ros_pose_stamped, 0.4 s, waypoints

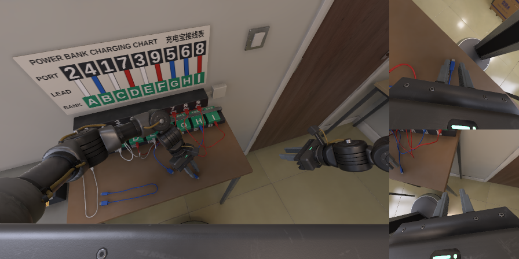R 421 -350 163, 43 40 -81, 68 -73 0, 27. L 388 2 47, -36 -44 -82, -78 63 0, 22. Base. Head 0 56. Camera 121 0 771, 56 0 -83, 0 -100 0
right_pose: {position: {x: 0.4205, y: -0.3501, z: 0.1630}, orientation: {x: -0.884, y: -0.350, z: -0.287, w: 0.113}}
right_gripper: {position: 0.0273}
left_pose: {position: {x: 0.3882, y: 0.0017, z: 0.0472}, orientation: {x: 0.411, y: -0.861, z: 0.129, w: 0.270}}
left_gripper: {position: 0.0217}
base: {forward: 0.0000, left: 0.0000, turn_left: 0.000}
head: {pan: 0.001, tilt: 0.978}

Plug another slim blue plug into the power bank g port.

right_pose: {position: {x: 0.4205, y: -0.3499, z: 0.1630}, orientation: {x: -0.884, y: -0.350, z: -0.287, w: 0.113}}
left_pose: {position: {x: 0.3871, y: 0.0014, z: 0.0175}, orientation: {x: 0.415, y: -0.859, z: 0.131, w: 0.269}}
